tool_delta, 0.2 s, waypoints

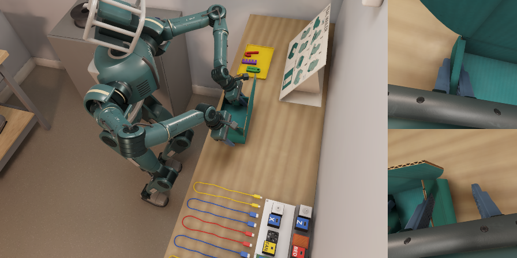R 60 1081 723, 49 87 6, -27 21 -94, 63. L 137 1170 968, 55 82 -14, -26 1 -96, 9. Base. Camera 1198, -7 81 58, 100 9 0

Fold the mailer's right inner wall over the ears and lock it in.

R498476511495504497503 L498503505499501500491 B500500500
